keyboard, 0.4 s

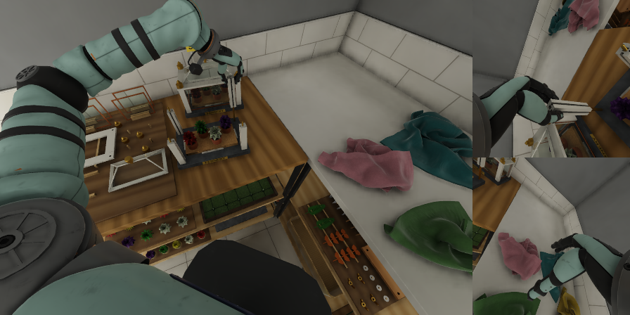R 400 206 145, 0 100 0, 14 0 99, 81, tips 13 -10 103, 18 89 104, 3 90 105. L -35 295 493, -7 96 28, -97 0 -24, 17, tips 12 -24 104, 20 -53 106, 5 -53 106. Base. Head 20 47. Camera 493, -5 83 55, 100 6 0

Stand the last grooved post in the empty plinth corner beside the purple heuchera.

L> f62 x15 thumb 0 1 0
